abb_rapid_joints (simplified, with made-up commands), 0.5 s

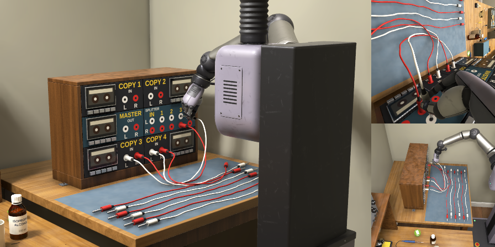R joints 125 47 26 75 -33 -45 -116, 585 -318 985, 48 -31 -82, -10 91 -41, 2, tips 13 29 104, 13 50 105, 6 38 53, -9 37 46. Torso joints 819. Base. Camera -802 1023 1334, 71 -68 -19, -69 -72 0
MoveAbsJ [125.4,46.6,25.6,75.3,-33.1,-44.8,-115.9], v10, fine, tool0;
g_MoveTo 2.3;
Set_thumb [13.0,29.3,104.4];
Set_index [13.1,50.3,104.9];
Set_middle [5.8,38.0,52.8];
Set_ring [-9.1,36.6,46.2];
Set_torso [818.9];
Set_base [0.0,0.0,0.0];

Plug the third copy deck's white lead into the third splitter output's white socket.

MoveAbsJ [122.8,44.0,26.7,71.3,-31.5,-44.9,-114.1], v40, fine, tool0;
g_MoveTo 0.0;
Set_thumb [13.4,40.0,101.1];
Set_index [14.7,40.1,101.8];
Set_ring [-9.2,36.6,46.1];
